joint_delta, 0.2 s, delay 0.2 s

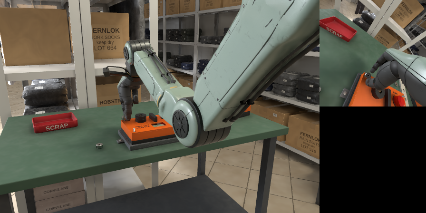R joints -8 32 84 -6 -80 9, 768 92 79, 0 -1 -100, 100 -3 0, 13, tips 21 32 150, 21 76 150, 7 52 90, -13 48 79. Torso joints 661. Base. Camera -110 280 367, 90 -32 -28, -34 -94 0

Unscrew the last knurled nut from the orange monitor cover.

R507497504505501493495t497505499i500500500m500500500r500500501 B500500500
